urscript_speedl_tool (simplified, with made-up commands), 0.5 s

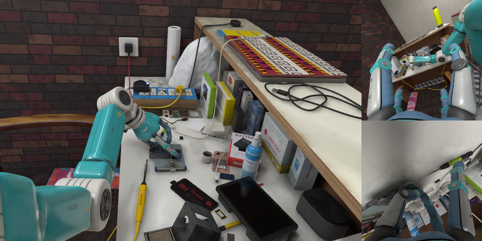R -8 502 724, 65 71 28, 65 -70 30, 0, tips 0 -6 121, 81 0 120, 0 5 122, -75 0 122. L -565 201 393, 97 7 22, 23 -31 -92, 126, tips 0 73 123, 73 0 123, 0 -73 123, -73 0 123. Camera 528, 3 51 86, 100 -7 0

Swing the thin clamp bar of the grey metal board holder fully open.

right: speedl(in_tool([0.002, 0.002, -0.001, 0.00, -0.05, 0.04]), a=5)
right: rq_move(255)
right: set_thumb([0.000, 0.000, 0.000])
right: set_index([0.000, 0.000, 0.000])
right: set_middle([0.000, 0.000, 0.000])
right: set_ring([0.000, 0.000, 0.000])
left: speedl(in_tool([0.000, 0.000, 0.000, 0.00, 0.00, 0.00]), a=5)
left: rq_move(0)
left: set_thumb([0.000, 0.000, 0.000])
left: set_index([0.000, 0.000, 0.000])
left: set_middle([0.000, 0.000, 0.000])
left: set_ring([0.000, 0.000, 0.000])
